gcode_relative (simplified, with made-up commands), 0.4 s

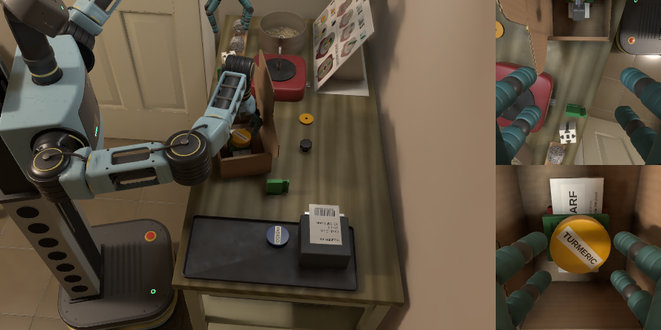R 501 14 92, 0 0 -100, 100 -1 0, 52, tips 19 -32 131, 19 36 131, -19 37 131, -19 -32 131. L 502 181 333, 0 -21 -98, -100 0 0, 65, tips 19 41 131, 19 -41 131, -19 -41 131, -19 41 131. Base. Camera 361 -872 1040, 11 62 -78, 98 -18 0

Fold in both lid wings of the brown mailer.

T1 G91 G1 X-5.9 Y-32.6 Z48.4 A0.0 B0.0 C0.0 S64.5
T1 M100 (thumb) 0.0 -3.0 0.1
T1 M100 (index) 0.0 -0.5 0.0
T1 M100 (middle) 0.0 -1.2 0.1
T1 M100 (ring) 0.0 -2.7 0.0
T2 G91 G1 X0.0 Y0.0 Z0.0 A0.0 B0.0 C0.0 S65.6
